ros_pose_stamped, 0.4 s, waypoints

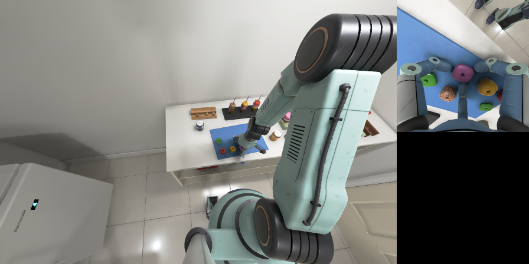R 335 -41 7, 0 0 -100, -24 97 0, 47, tips 0 -32 132, 27 16 132, -27 15 132. Base. Camera 34 211 731, 49 0 -87, 1 -100 0
pose: {position: {x: 0.3352, y: -0.0409, z: 0.0073}, orientation: {x: -0.121, y: 0.993, z: 0.000, w: 0.002}}
gripper: {position: 0.0470}
thumb: {thumb_x: 0.0000, thumb_y: -0.0315, thumb_z: 0.1324}
index: {index_x: 0.0273, index_y: 0.0157, index_z: 0.1321}
middle: {middle_x: -0.0275, middle_y: 0.0154, middle_z: 0.1321}
base: {forward: 0.0000, left: 0.0000, turn_left: 0.000}

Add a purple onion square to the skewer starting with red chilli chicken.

pose: {position: {x: 0.3353, y: -0.0411, z: 0.0054}, orientation: {x: -0.121, y: 0.993, z: -0.001, w: 0.002}}
gripper: {position: 0.0334}
thumb: {thumb_x: 0.0000, thumb_y: -0.0232, thumb_z: 0.1333}
index: {index_x: 0.0217, index_y: 0.0129, index_z: 0.1329}
middle: {middle_x: -0.0211, middle_y: 0.0123, middle_z: 0.1330}
